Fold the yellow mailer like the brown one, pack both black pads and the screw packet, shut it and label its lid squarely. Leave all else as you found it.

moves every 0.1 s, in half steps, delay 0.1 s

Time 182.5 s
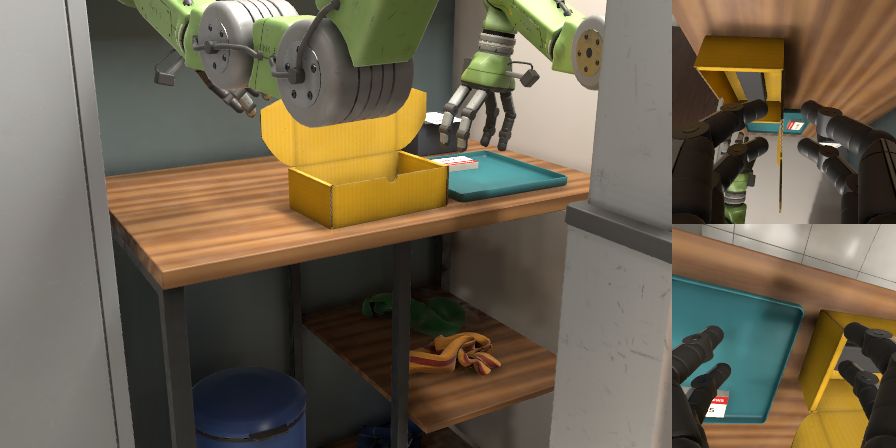C518 R560571569481598496423482439099t519443646i518557646m482557646r482443647e592526499 L465549549556576533448501586026t519521646i518479646m482479646r482521646e475520468

R524502550499534499500
R499508579504522493500
R482512596510512490500
R474512602514508489500
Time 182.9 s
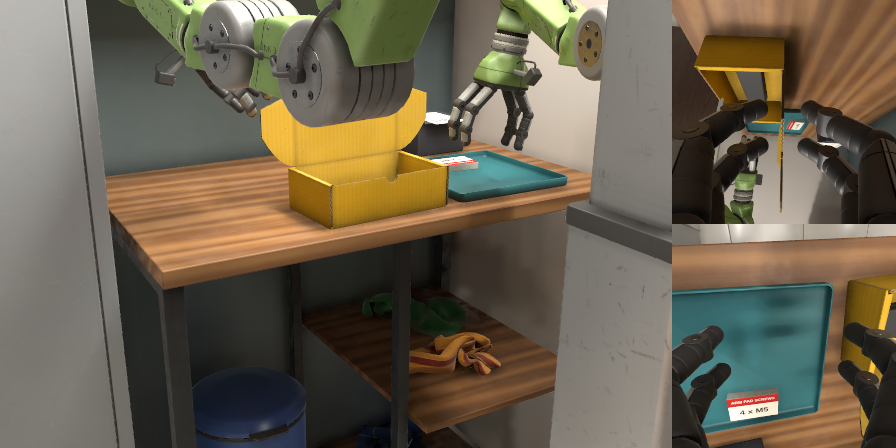C518 R563573583483598499411484458099t519443646i518557646m482557646r482443647e590524511 L465549549555576533448501586026t519521646i518479646m482479646r482521646e475520468

R474512602516508490500
R475512600516508490500
R475510595516508490500
R478508586514506492500
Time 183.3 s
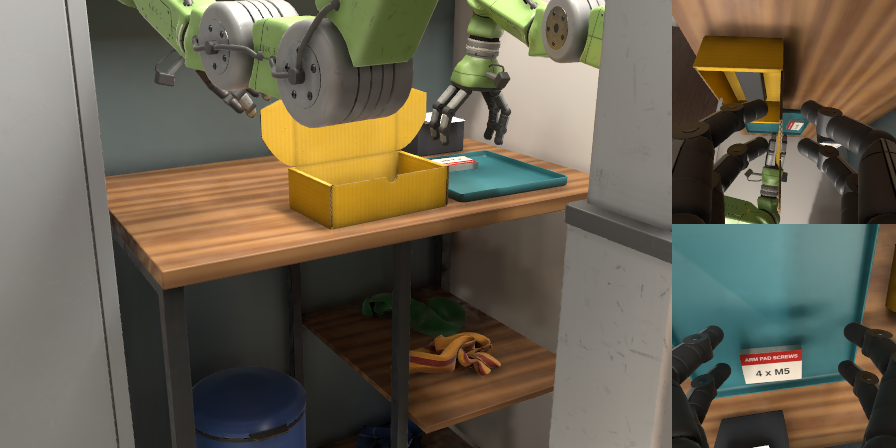C518 R558576606491599508407494463099t519443646i518557646m482557646r482443647e584517528 L465549549555576533448501586026t519521646i518479646m482479646r482521646e475520468

R484506561513504493500
R490500527
R496498504
hold
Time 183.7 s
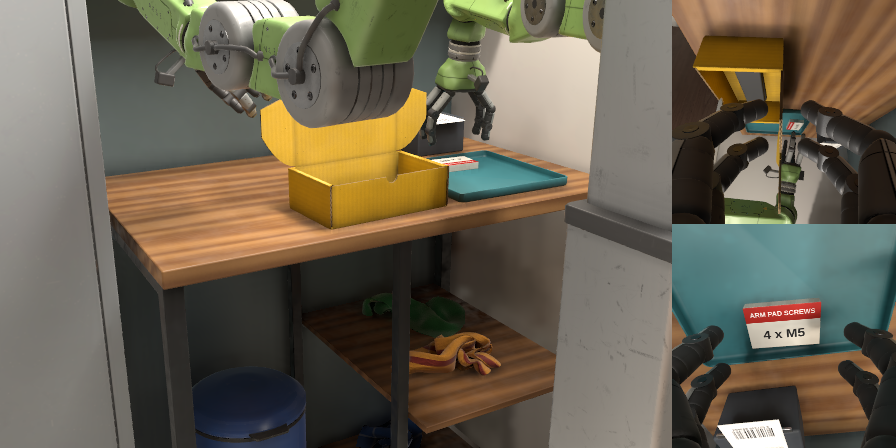C518 R556578617495599514406500466099t519443646i518557646m482557646r482443647e581513534 L465549549555576533448501586026t519521646i518479646m482479646r482521646e475520468

hold
hold
hold
R499500496
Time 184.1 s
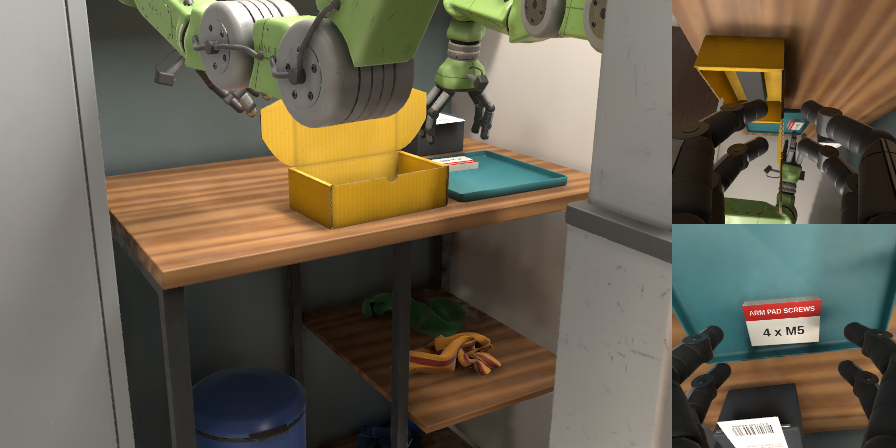C518 R556578617495599515406500466099t519443646i518557646m482557646r482443647e581513533 L465549549556576533448501586026t519521646i518479646m482479646r482521646e475520468

hold
hold
hold
hold
R503532497500494500500
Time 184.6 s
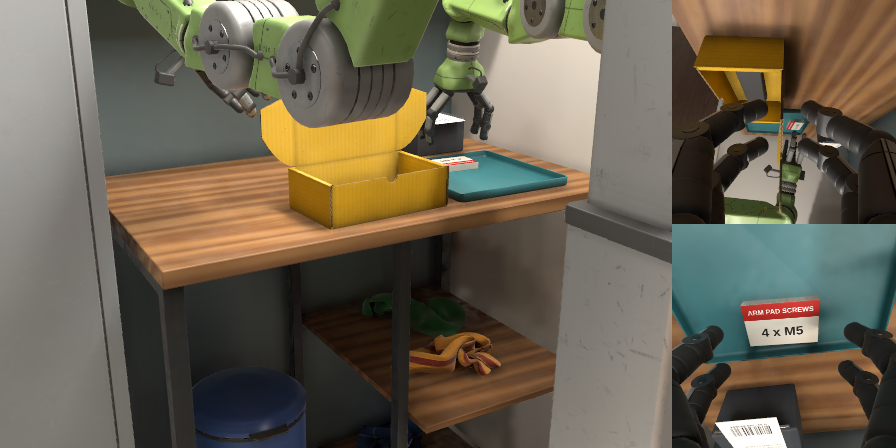C518 R555578617495599515406500466099t519443646i518557646m482557646r482443647e581513533 L465549549556576533448501586026t519521646i518479646m482479646r482521646e475520468

R504562499500488500500
R503564497501490501500
R503546497501494501500
R503524494
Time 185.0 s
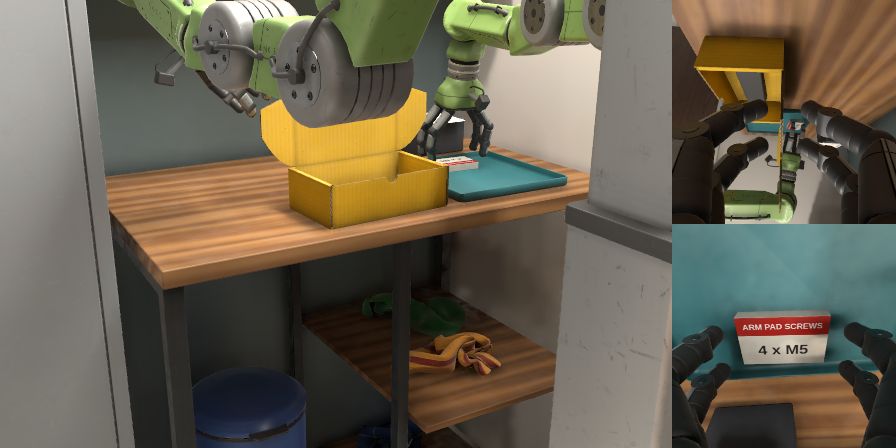C518 R556589617494599514408500460099t519443646i518557646m482557646r482443647e581518534 L465549549556576533448501586026t519521646i518479646m482479646r482521646e475520468

R501504496
R500500494
hold
Rt500507500i500496500m500497500r500503500
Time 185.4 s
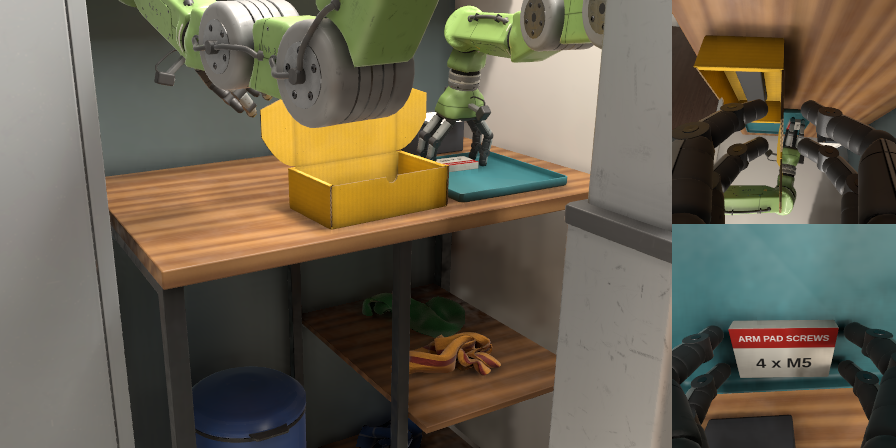C518 R556591617493599514409500459099t519443646i518557646m482557646r482443647e581518534 L465549549556576533448501586026t519521646i518479646m482479646r482521646e475520468

Rt500513500i500491500m500491500r500508500
Rt500514500i500487500m500488500r500512500
Rt500508500i500487500m500488500r500512500
Rt500493500i500499500m500499500r500505500
